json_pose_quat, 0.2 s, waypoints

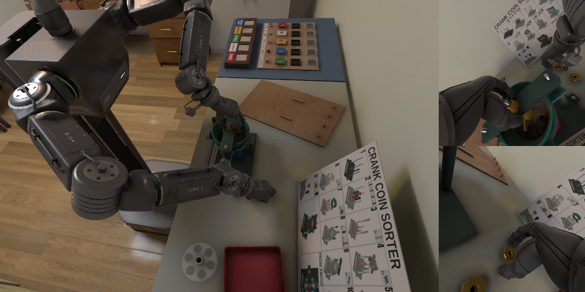R 620 -213 834, 0 0 -100, 94 34 0, 47, tips 13 9 104, 20 69 106, 5 69 105, -8 34 55, -18 33 50. L 511 -51 971, 2 0 -100, -100 0 -2, 30, tips 13 -17 104, 20 -60 105, 5 -60 105, -8 -34 49, -18 -34 44. Base. Camera 629 -543 1556, -19 57 -80, 98 19 -10
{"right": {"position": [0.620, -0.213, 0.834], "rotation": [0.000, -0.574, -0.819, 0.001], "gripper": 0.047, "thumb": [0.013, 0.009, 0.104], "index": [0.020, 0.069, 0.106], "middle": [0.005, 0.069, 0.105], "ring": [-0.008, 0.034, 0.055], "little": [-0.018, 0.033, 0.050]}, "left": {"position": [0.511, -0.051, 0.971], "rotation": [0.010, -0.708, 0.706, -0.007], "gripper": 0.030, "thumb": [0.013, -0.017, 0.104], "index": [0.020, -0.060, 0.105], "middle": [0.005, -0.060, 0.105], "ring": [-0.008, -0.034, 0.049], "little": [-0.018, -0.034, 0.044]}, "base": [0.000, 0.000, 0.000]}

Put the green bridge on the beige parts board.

{"right": {"position": [0.620, -0.212, 0.835], "ring": [-0.009, 0.034, 0.055]}, "left": {"position": [0.511, -0.050, 0.983], "gripper": 0.016, "thumb": [0.015, -0.038, 0.099], "index": [0.019, -0.050, 0.103], "middle": [0.005, -0.051, 0.102], "ring": [-0.008, -0.035, 0.048]}}
